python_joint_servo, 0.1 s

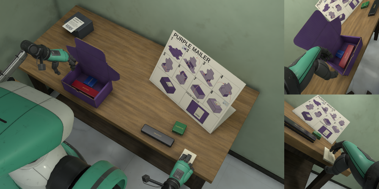R joints -30 21 2 105 -37 -5 58, 402 -306 811, 56 -1 -83, 83 0 56, 55, tips 15 11 124, 24 82 125, 6 81 125, -10 40 66, -21 39 60. L joints 0 47 10 103 67 -71 -30, 447 373 952, 0 -1 -100, -85 53 -1, 50, tips 15 -14 124, 21 -80 125, 4 -80 125, -13 -80 122, -27 -82 109. Torso joints 359. Base. Camera -85 -418 2103, 45 30 -84, 55 -83 0
right.servo_j([-0.526, 0.368, 0.040, 1.836, -0.642, -0.079, 1.009])
right.gripper.move(0.055)
right.move_thumb(0.015, 0.011, 0.124)
right.move_index(0.024, 0.082, 0.125)
right.move_middle(0.006, 0.081, 0.125)
right.move_ring(-0.010, 0.040, 0.066)
right.move_little(-0.021, 0.039, 0.060)
left.servo_j([0.001, 0.818, 0.167, 1.793, 1.162, -1.243, -0.517])
left.gripper.move(0.050)
left.move_thumb(0.015, -0.014, 0.124)
left.move_index(0.021, -0.080, 0.125)
left.move_middle(0.004, -0.080, 0.125)
left.move_ring(-0.013, -0.080, 0.122)
left.move_little(-0.027, -0.082, 0.109)
torso.move(0.359)
base.move(0.000, 0.000, 0.000)

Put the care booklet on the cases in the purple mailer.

right.servo_j([-0.518, 0.207, 0.132, 1.789, -0.719, 0.086, 0.943])
right.gripper.move(0.047)
right.move_thumb(0.015, 0.015, 0.124)
right.move_index(0.024, 0.076, 0.125)
right.move_middle(0.006, 0.076, 0.125)
left.gripper.move(0.051)
left.move_thumb(0.015, -0.015, 0.124)
left.move_ring(-0.013, -0.081, 0.122)
